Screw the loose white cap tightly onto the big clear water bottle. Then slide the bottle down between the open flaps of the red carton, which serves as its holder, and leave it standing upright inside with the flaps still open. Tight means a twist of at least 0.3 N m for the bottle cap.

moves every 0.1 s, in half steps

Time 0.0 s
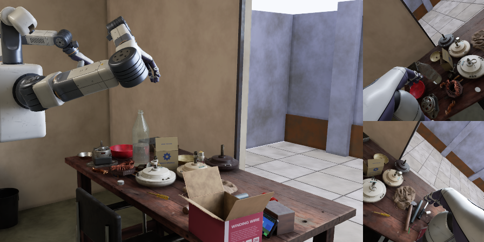C511 R458531628500600500579500561096t515488623i521606624m504606625r487607622l472604602e459515538 L381538717500600500421500439096t515512623i521394624m504394625r487393622l472396602e279489712

hold
Lt500501499i500498499
Lt500508497i500491496m500495498r500498499
Lt499515492i500484491m500490494r500492495l499495497
Lt501521487i500478485m500481487r500485490l499489492
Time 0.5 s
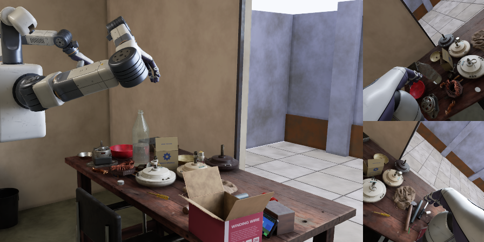C511 R458531628500600500579500561096t515488623i521606624m504606625r487607622l472604602e459515538 L381538717500600500421500439096t515519620i521389622m504390623r487391620l472395602e279489712

Lt502518486m500481486r500482488l498482484
Lt499510491i500489489r500488491l499486487
Lt499505495m500493494r500492494
Lt499501497r500494495l499496495
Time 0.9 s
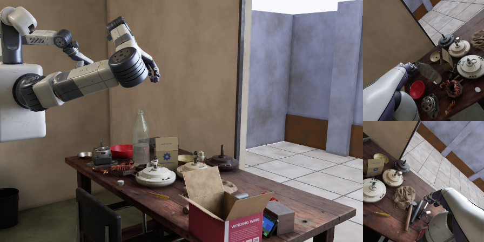C511 R458531628500600500579500561096t515488623i521606624m504606625r487607622l472604602e459515538 L381538717500600500421500439096t515536608i521371608m504371610r487374608l470378587e279489712

Rt500501500i500499500m500499500r500499500l500499500 Ll499497496
R497506503500498500500t500512501i500488501m500488500r500488500l500491505 L499506503499498498500
R494514511500496500500t500511501i500487501l500492504 L495518504497496495500
R489530523500492500500t500515501i500486501m500488500r500489500 L490540511495492489500
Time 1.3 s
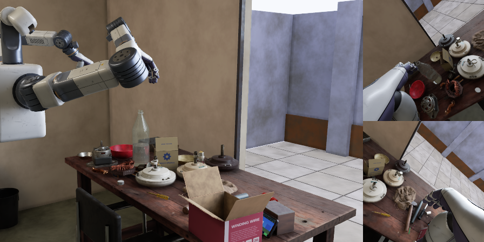C511 R458532628500600500578500562084t515497624i521595625m504597625r487597622l472598606e459516539 L381539717501600500422501438096t515536606i521370607m504370608r487369605l470377586e278491713

R483548539500486500500t500513500i500488500m500488500r500489500l501490504 L482564519492488482500t500500501
R473566552500480500500t500513500i500488500m500488500r500488500l500488502 L477588526489482476500
R468580563500476500500t500505500m500489500r500488500l500494501 L474604530487480471500
R469580563500478500500t500505500m500495500r500495500l500496500 L475600527487480471500
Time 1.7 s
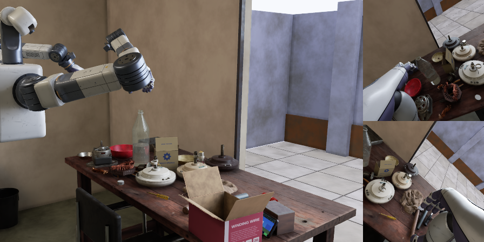C511 R453544638500600500570500571057t515511624i521582626m504584625r488584622l473584610e461520544 L378555721516598494429507430096t515536607i521370607m504370608r487369605l470377586e269508718

R475568551500482500500t500504500i500498500m500499500r500497500l500499500 L480582523489482476500
R480554542500484500500t501518498i500492499m500497499 L486568517492486482500
R481554540500484500500t500505500i500497500l500498500 L489566514492486482500e486708493
R476566549502482499500t500498500i500502500m500499500 L490576522489484476500e489728463
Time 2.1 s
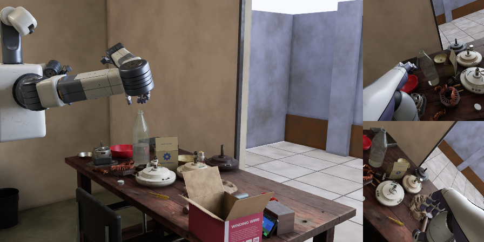C511 R449556647500600499561501579041t516522624i521576625m504580625r488581622l473583610e464524551 L375569725532594489438512422096t515536607i521370607m504370608r487369605l470377586e263545721

R470578560503478501500 L488584536487480473500e487700433
R467586566500476500500t500494500i500503500 L491586546487478471500e485656421
R468588568500476500500 L499578549487476471500
R468590568500474500500e503540563 L508570556486476469500
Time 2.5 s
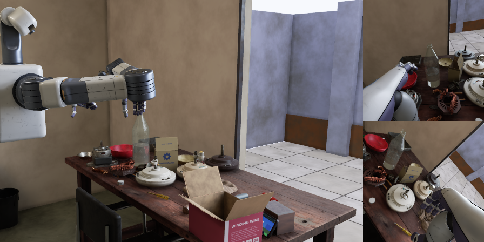C511 R443572659500600499548500588052t515514624i521580625m504581625r488581622l473583609e465532562 L374585733551585487453515413096t515536607i521370607m504370608r487369605l470377586e261578707

R468592568501474502500e500542562 L518560562486476469500
R467590571502474499500e495542562 L528550571488476468500e531572462
R466590569502474499500 L537540575488476468500e547572478
R466592569502474499500 L545528583485476467500e564570490
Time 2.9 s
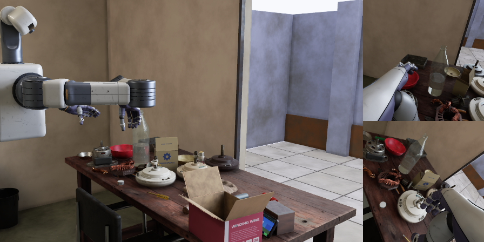C511 R436590673500600499532500595052t515513624i521580625m504581625r488581622l473583609e465540574 L380595746569571489470514406096t515536607i521370607m504370608r487369605l470377586e266592699

R467590571500474500500 L553516590485476467500
R467590571500474500500 L559510594485476467500
R468590568501476502500 L564508596488476468500
R469592565503476501500 L568506594488476468500
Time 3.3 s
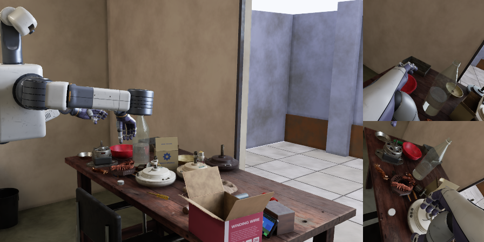C511 R430608687500600499515501599052t515513624i521580625m504581625r488581622l473583609e461550587 L392597764584553495488509401096t515536607i521370607m504370608r487369605l470377586e283602699

R470594564502476499500 L571512593486478469500
R474598558502478499500 L578526583487480473500
R477602550502482499500 L584540567491482480500
R482612537500486500500 L584552543494488487500
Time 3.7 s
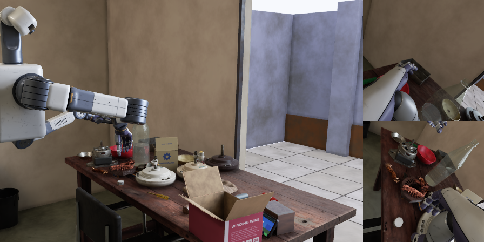C511 R425624697500600500501500600052t515513624i521580625m504581625r488581622l473583609e454560599 L405600779592538501501502400096t515536607i521370607m504370608r487369605l470377586e305608700

R488610526500490500500 L573552524497494493500
R495604513 L551544510
R496590506 L531528505
R499566503502500499500 L513512500
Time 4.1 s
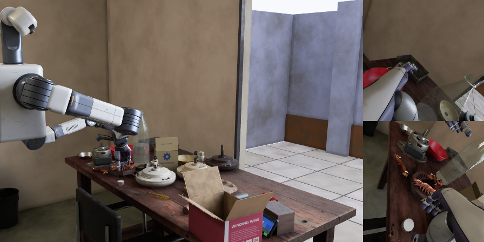C511 R422648702500600499495501600052t515513624i521580625m504581625r488581622l473583609e447570604 L419610783594534504504500400096t515536607i521370607m504370608r487369605l470377586e317608699

R500540500 L503504501
R502518499
hold
hold
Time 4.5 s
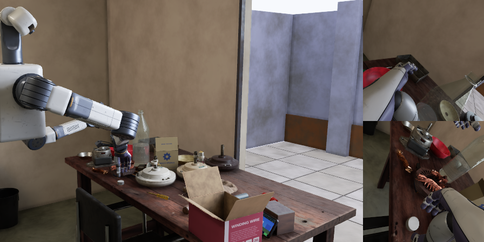C511 R422653702500600500495500600052t515513624i521580625m504581625r488581622l473583609e446573604 L419610784594534504505500400096t515536607i521370607m504370608r487369605l470377586e318609699

R500500500 L500500500
hold
R501506502t500504500i500498500m500499500r500498500l500498500 L504502500
R503516501t501512499i500494500m500497500 L512506501
R503528503t500506500i500497500m500498500r500498500 L525512502t500492507i500513510m500512510r500513510l502511511
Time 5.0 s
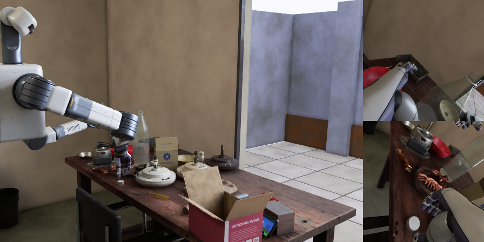C511 R423655702500600500495500600043t516520624i521577625m504579625r488580622l473581609e445574605 L420611784594534504505500400096t515536607i521370607m504370608r487369605l470377586e318608699

R503540503t500498500i500499500 L541518503t500488510
R502542504t499494501i500502500 L554522503t500488509i500513510m500512510r500513510l502505505
R501538502 L560526505502498499500t500491506i500505504m500506504r500505504l501502502
R501528502 L559528504t500497503i500501500m500501500r500503502
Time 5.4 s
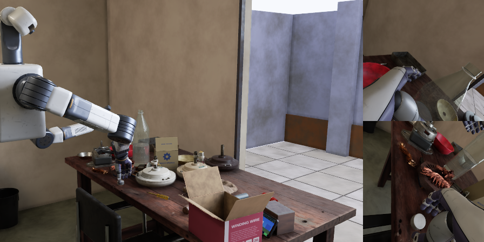C511 R423662703500600500495500600047t515516625i521578625m504578625r488579622l473581609e442577606 L429615784594534504505500400096t515524616i521384618m504383619r487383616l472386596e327607699

R501524502 L556528503t500497501i500505502m500503501
R502518499 L548522504t500504497i500506503m500505503r500506503l500505504
R500510500500502500500 L537516503t500502498i500503502m500505503r500505503
Rt500513500i500488500m500488500r500488500l500489500 L521508502501500502500t500498501i500502502m500504503r500505503
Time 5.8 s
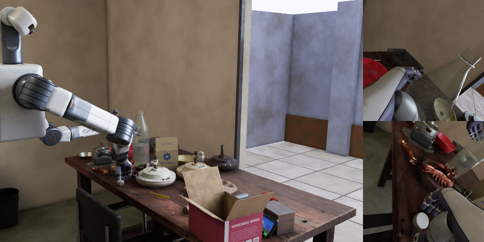C511 R423665703500600500496500600048t515515625i521578625m504578625r488579622l473581609e440579607 L439619785594534505505500400096t515524616i521389620m504388622r487388619l472391599e337604700

R500504500500500500500 Lt500496502i500502502m500505503r500504503l500508505
Rt500513500i500488500m500488500r500488500l500489500 L501502502t500496503i500503503r500505502
Rt501507499i500494500 Lt500496502i500505503m500505502r500505502
Rt501504499i500495500m500495500r500495500l500495500 Lt500497502i500507503m500505501r500506501l500501501
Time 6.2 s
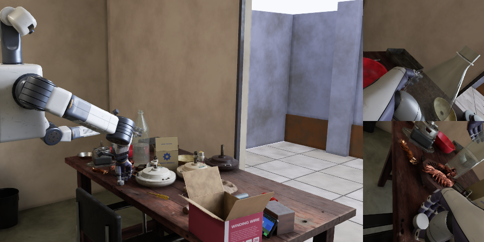C511 R423665703500600500495500600028t515523625i521566626m504566626r488565622l473568609e440579607 L440620785594534505505501400096t515519620i521391623m504393625r488394621l472398604e338603700

Rt501513497i500494498m500498499r500495500l500494500 Lt500494503i500502501m500505501r500506500
Rt502525492i499489496m500496497 Lt500495503r500505500
Rt503534488i499485495m500494497 Lt500495503m500506501r500505500l500504502
Lt500495502m500505500r500505500l500504502
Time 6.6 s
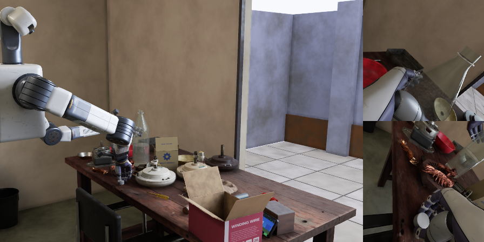C511 R423665703500600500495500600024t514527624i521565625m504566625r488561622l472563609e440579607 L440620785594534505505501400096t515516622i521391623m504398626r488399621l472401605e338603700

R502504499t504530489i499483494m501491497r500499500 Lt500499501m500505500r500501500l500504502
L503502501t500489504i500507503m500501500r500502501l500499499
Ri499482494 Lt501477505i499513504m500504500r500504501
R502504499500502500500 Lt501464506i499518505m500507501r500505501
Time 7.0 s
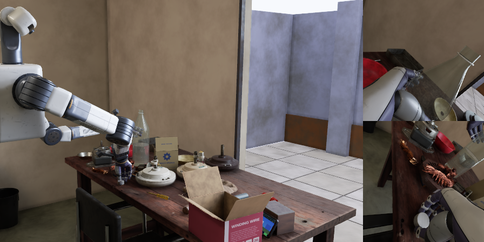C511 R423665703500600500495500600024t514527624i521566625m504566625r488560622l472563609e440579607 L440619785594534505505501400096t515514622i521393624m504398625r487399621l473404607e338603700

Lt501463506i499518505m500509501r500506501
Lt500465505m500510501
Lt499473502i499519504m500510500r501508501
hold
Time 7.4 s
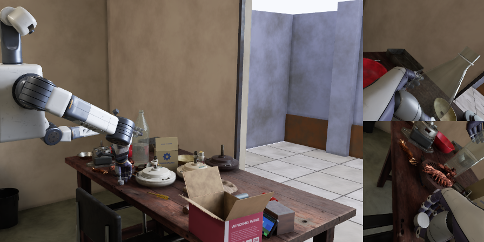C511 R423665703500600501496499600024t514527624i521566625m504566625r488560622l472563609e440580607 L440619785594534505505501400087t515503625i521397625m504404626r488403622l473405607e338603700

R502502499 L503502501
R502492499 L503494501t499476502r500502500
R502478499 L503482501r500499500
R503452501 L503458501
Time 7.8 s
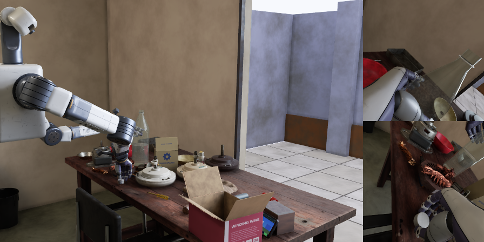C511 R423662703500600500496500600024t514527624i521566626m504567625r488560622l473563609e441579606 L440619785593535505505500400084t512503625i520401626m503406626r488405622l473405607e338603700

R503428497 L502428499e498496505
R506412489500502500500 L499394498t506476502i501511502r500499500
R514408478 L496374491t509476503r500501500
R521412468500506500500 L496374473501504497500
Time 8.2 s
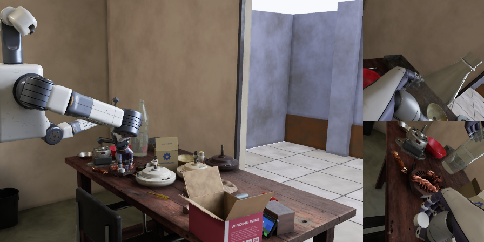C511 R425646700500600500497500600024t514527624i521566626m504567625r488560622l473563609e448571602 L440600784594534505505500400084t511502625i520401626m504406626r488404622l473405607e338603700

R530418460500508500500t504528490m500489496 L499386450500508500500
R536428450500510500500 L499414421500512500500t508476502r500499500
R542434443500510500500 L499436397500514500500
R545440440500510500500 L497460380499516498500e474532468
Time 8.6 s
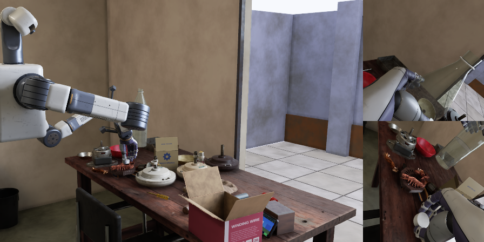C511 R433632691500600500504500600024t515527624i521566626m503566625r488560622l473563609e456562592 L440586769594535498497500400083t512502625i520401626m504406626r488403622l473404607e337605698

R547442439500510500500 L499472375501518497500t508477502m500503501r500501500
R546446437498510501500 L500480377501520497500
R546446437498512501500 L501484378499520498500
R547446439500512500500 L505484377499518498500i500510502r500499500e477524469
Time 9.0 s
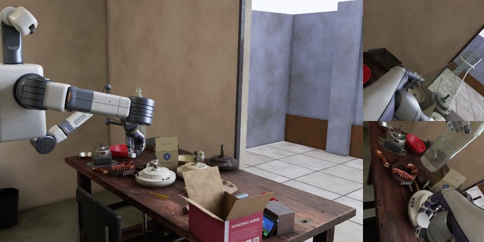C511 R442622679500600500512500599024t515527624i521566626m503566625r488560622l473563609e462555579 L440583745593534486486499401083t513502625i520401626m504406626r488404622l473404607e332611690

R548446436500512500500 L507486373499518498500e471518480
R548444436500512500500 L511488376501520497500e476514482
R548444436498512501500 L514490379499520498500t507477502r500501500e482510489
R547444439498512501500 L521494380499520498500e490506492
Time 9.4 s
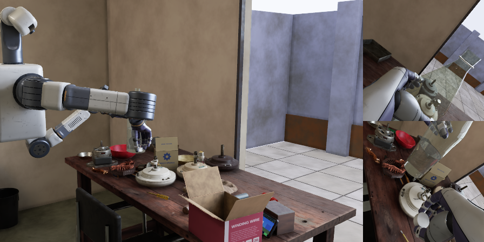C511 R451611667500600500520500598024t515527624i521566626m503566625r488560622l473563609e465549565 L443582721591532475474499403084t513502625i519401626m503406626r488404622l473404606e328615686

R547446439500510500500 L526496380500518500500e498504490
R547446439500510500500 L531500382500518500500r500499500e505502496
R548444438500512500500 L536502382499520498500e508496507
R547444439500512500500t502528490i499481493 L540504387499520498500e513492514
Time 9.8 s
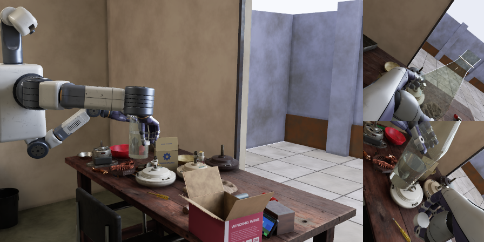C511 R461600655500600500527500596024t515527624i521566626m503566625r488560622l473563609e465543551 L449582697588532464462500407084t514502625i519401626m503406626r488403622l473404606e328615685

R547444439500512500500 L545508389500518500500m500503500r500501500e522488514
R547446439498512501500 L551510391500518500500e533484514
R546446437498512501500 L553512392499518498500e539478522
R546444437500512500500 L554514393499518498500r500499500l499497499e544480515
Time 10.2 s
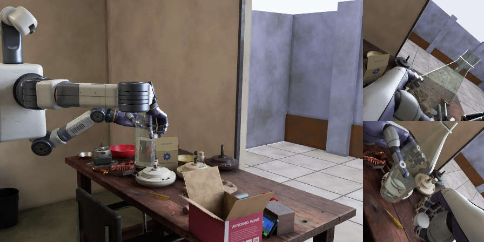C511 R469591645500600500534500594024t514527624i521566625m503566625r488560622l473563609e462538539 L458585678584531455453499412084t513502625i519401626m503406626r488404622l473404606e334612687

R546444437500512500500 L552520394500518500500e549490491
R548444438500512500500 L551528397500518500500e548500465
R548444438499512498500 L550538400499516498500t506478502i502510502r500501500e542504452
R548444436499512498500 L548552405499516498500
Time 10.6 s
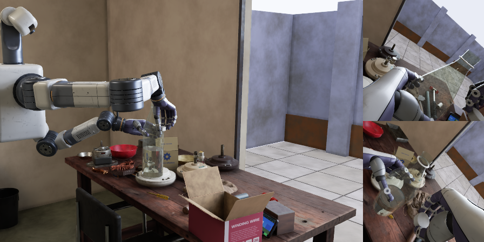C511 R478580632500600500542500591024t514527624i521566625m503566625r488560622l473563609e458535528 L468591658578530445443500418084t513502625i519401626m503406626r488403622l472401605e343611682

R543446440498512501500 L545564411500514500500
R537448456500512500500 L539574422500512500500r500499500
R524456480500512500500 L533580429500510500500e521504459
R498480521 L527576444500508500500e518496483
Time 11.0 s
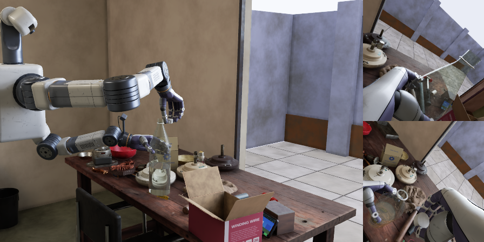C511 R486570623500600500549500587024t514527624i521566625m503566625r488560622l472563609e456533522 L477606641573530439436500423084t513502625i520401626m503406626r488403622l472401605e348613672

R476506553 L520562458500506500500r500501500e520490500
R468526559 L512542474500504500500e514492502
R474532543 L505526487500504500500e510494502
R483530521 L501508493i501509502m499503501r500499500e503496503
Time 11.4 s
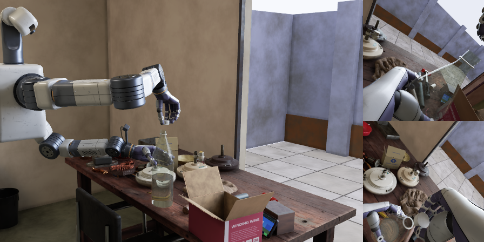C511 R482574633500600500550500587024t514527624i521566625m503566625r488560622l472563609e459533529 L480616635571530436433500426084t513502625i520401626m503406626r488404622l472401605e351611671

R488524508 Le503498503
R493516503
R496506502 Lm500504500r500501500
hold
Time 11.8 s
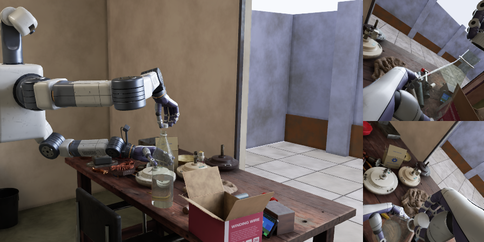C511 R481577634500600500550500587024t514527624i521566625m503566625r488560622l472563609e459534531 L480616634571530436433500426084t513502625i520400626m503406627r488404622l472401605e351611671

L496496502
hold
L497496499r500499500
hold
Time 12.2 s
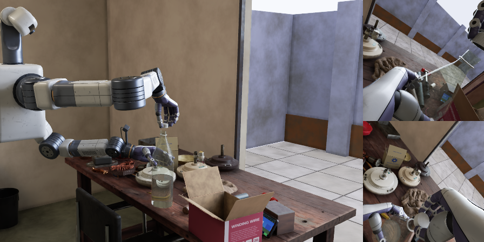C511 R481577634500600500550500587024t514527624i521566625m503566625r488560622l472563609e459534531 L480616634571530436433500426084t513502625i520400626m503406627r488404622l472401605e351611671

R497496499
hold
Rt502527490 L497494499t507479502r500501500
hold
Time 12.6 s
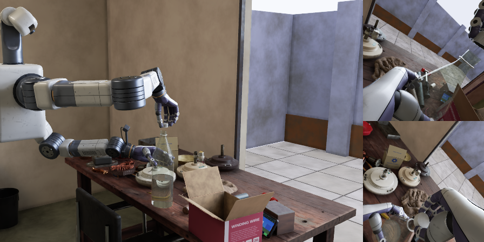C511 R481577634500600500550500587024t514527624i521566625m503566625r488560622l472563609e459534530 L480616634571530436433500426084t513502625i520401626m503406627r488404622l472401605e351611671

hold
hold
R497504497 Lr500499500
R496508495
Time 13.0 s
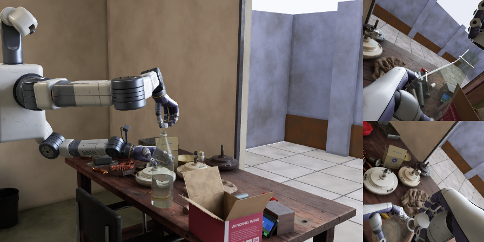C511 R481577634500600500550500587024t514527624i521565625m503566625r488560622l472563609e459534530 L480616634571530436433500426083t513502625i520401626m503406627r488404622l472401605e351611671

R496512495
R497510497 Lt506479502r500501500
hold
hold
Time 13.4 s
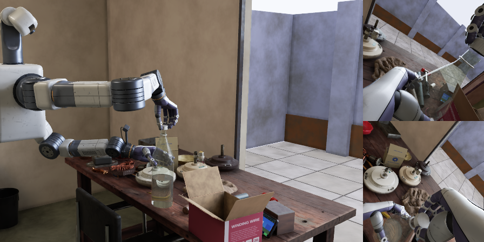C511 R480579633500600500550500587024t514527624i521565625m503566625r488560622l472563609e459534530 L480616634571530436433500426083t513502625i520401626m503406627r488404622l472401605e351611671

R497498499 Lr500499500
hold
hold
Rt503526492 Lr500501500
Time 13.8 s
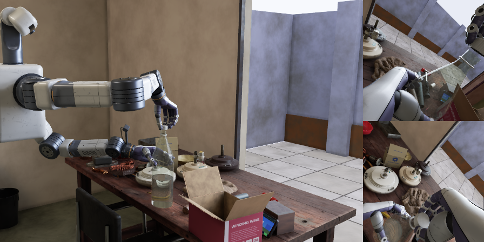C511 R480579633500600500550500587024t514527624i521565625m503566625r488560622l472563609e459535530 L480616634571530436433500426083t513502625i520401626m503406627r488403622l472401605e351611671

R497500499
Rt503524493i499483494
R495502498m501490496
R496502500m501491496 Lm500503500r500499500
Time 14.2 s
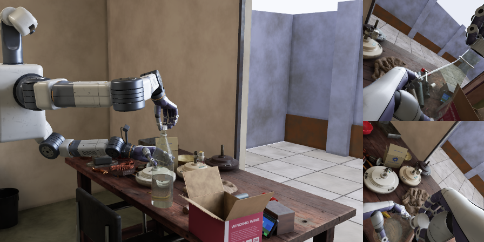C511 R480579633500600500550500587024t514526624i521565625m503565625r488560622l472563609e459535529 L480616634571530436433500426083t513502625i520401626m503406627r488404622l472401605e351611671

R496506500i499484495
R497508499
R497510499 Lr500501500
R497508499
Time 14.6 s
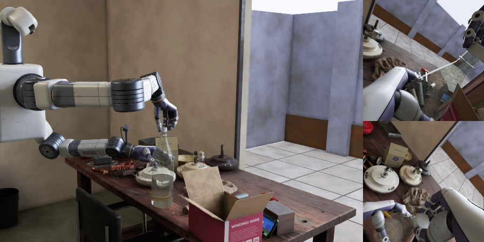C511 R480581633500600500550500587024t514526625i520565625m504565625r488560622l472563609e459535529 L480616634571530436433500426084t513502625i520400626m503406627r488404622l472401605e351611671

R497508499
R497508499
R497510499 Li501508502r500499500
hold
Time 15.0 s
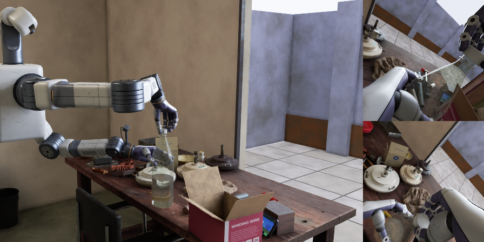C511 R480583633500600500550500587024t514526625i520565625m504565625r488560622l472563609e459536529 L480616634571530436433500426083t512502625i520401626m503406627r488403622l472401605e351611671

R497504499
Lr500502500
Lt508475502i500513502m500509500r500503500l500504502
R497500499
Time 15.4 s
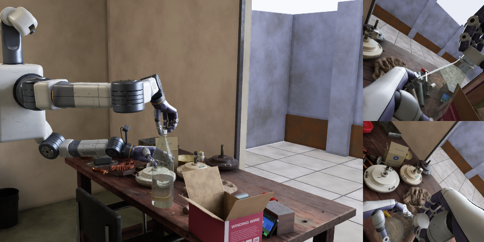C511 R480583633500600500550500587024t514526625i520565625m504565625r488560622l472563609e459536529 L480617634571530436433500426082t512501625i520402626m503405627r488403622l472403606e351611671

R497500499498506501500t503523493i500485495m501492497
R497500499498536501500t503522494i500486495 Lm501510500r499504500
R498500501500568500500t503521494
R498500501499590498500t502520494m501493497
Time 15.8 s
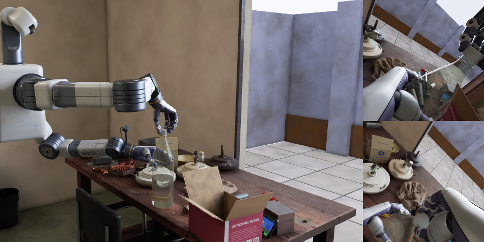C511 R480583633499600500573500569024t514526625i521565625m504565625r488560622l472563609e460536532 L480616634571530436433500426081t512501625i519404627m503406627r487404622l472405607e351612671

R500500500499594498500i499487496
R500500500499596498500t503519495
R500502500500596500500e519488584 Lt510475502r500505501
R500500500500596500500
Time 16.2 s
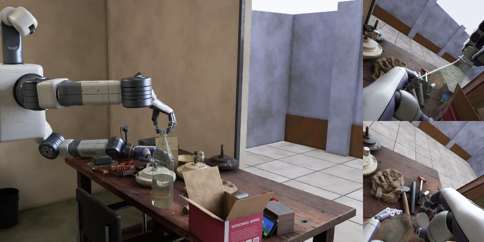C511 R481584633499600500599501512025t514526624i521565625m505566624r488560622l472563609e464535544 L480617634571530436433500426081t512501625i519404627m503406627r487404622l472405607e351612671

R502500499497596499500
R499500498497596499500e506474590
R499502498497596499500e498446587 Lr500503500
R498500496499596498500e490428584
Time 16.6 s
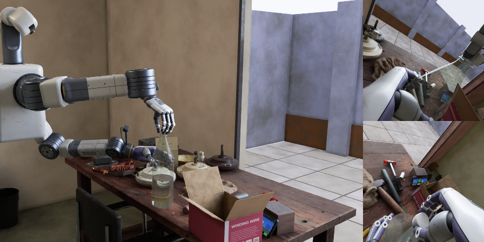C511 R481584633500600500587500450025t515526625i521565625m505566624r488560622l472563609e465529561 L480617634571530436433500426081t512501626i519404627m503406627r487404622l472405607e351612671

R498500496497594499500e484430580
R497500495497594499500e479434574 Li501509502r499504501
R498500496498594501500e476440571
R498500496500594500500e476456562
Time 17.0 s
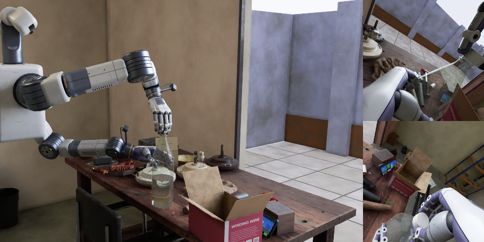C511 R481584633499600500541500409025t515526625i521565625m505565624r488560622l472563609e461516576 L480616634571530436433500426082t512501625i519402626m503406627r486404622l472405607e351611671

R498500496499594498500e481474553
R496500495499594498500
R496500495500594500500
R496502495500594500500
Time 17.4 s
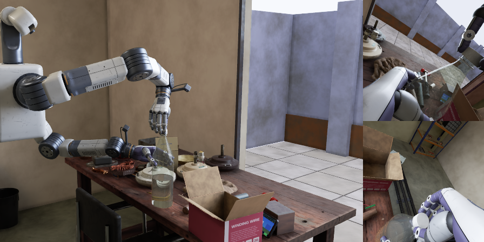C511 R481584632500600500478500403025t515525625i521565625m505565624r488560622l472563609e459515584 L480616634571530436433500426082t512501625i520402627m503406627r486404623l472405607e351611671

R496502495498588501500t501514497i499491498m500495499
R495502498498558501500t500505499i500497499m500499500e502512504 Li501509502r500503500
Rt500499500i500501500m500501500r500501500l500501500
R495500498500504500500t500497500i500504500m500504500r500504500l500504500
